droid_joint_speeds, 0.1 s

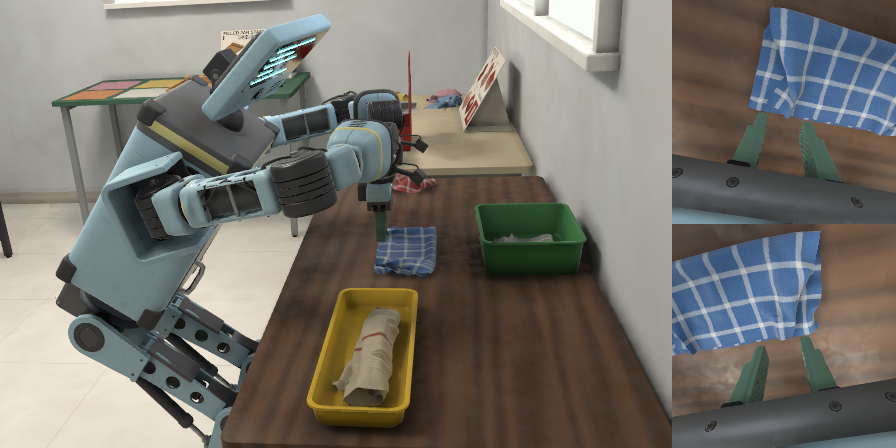R joints 142 28 -96 105 106 -84 76, 485 -76 85, 0 9 -100, 0 -100 -9, 36. L joints 131 32 -82 106 99 -95 75, 490 104 85, 0 -8 -100, -1 -100 8, 35. Torso joints 272. Base. Camera 583 -1496 645, -13 93 -35, 99 11 -6

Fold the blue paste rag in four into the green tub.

[-0.02, -0.03, -0.01, -0.07, 0.00, 0.00, -0.04, 0.68, -0.02, 0.00, -0.01, -0.05, -0.01, 0.01, -0.05, 0.68, 0.000, 0.020, 0.005, 0.00]
